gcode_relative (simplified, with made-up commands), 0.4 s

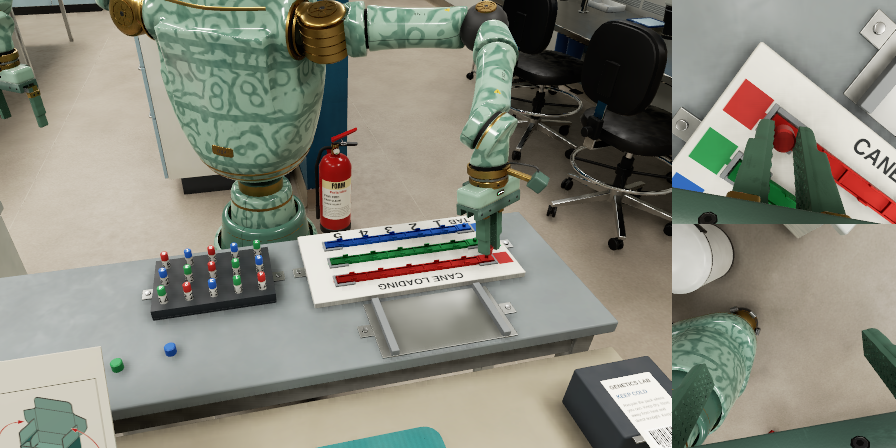R 319 -431 966, 0 0 -100, 0 -100 0, 110. L 296 654 898, 11 18 -98, 87 -49 0, 16. Base. Camera 1077 692 1457, -75 -32 -57, -39 92 0

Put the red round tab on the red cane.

T2 G91 G1 X-0.7 Y-0.4 Z-2.5 A0.0 B0.0 C0.0 S0.2
